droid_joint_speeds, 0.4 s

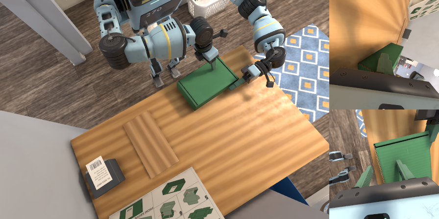R joints 134 17 -95 99 -87 70 -12, 514 32 932, 19 26 -95, 98 5 21, 67. L joints 102 24 -63 54 -55 68 16, 671 66 897, 2 -90 -43, 1 -43 90, 0. Torso joints 338. Base. Camera 788 -306 1581, -26 6 -96, 49 87 -8

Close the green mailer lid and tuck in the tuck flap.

[-0.01, -0.01, 0.00, -0.02, 0.01, 0.01, -0.02, 0.40, 0.00, 0.00, 0.00, -0.01, 0.00, 0.00, 0.00, 1.00, 0.000, 0.000, 0.000, 0.000]
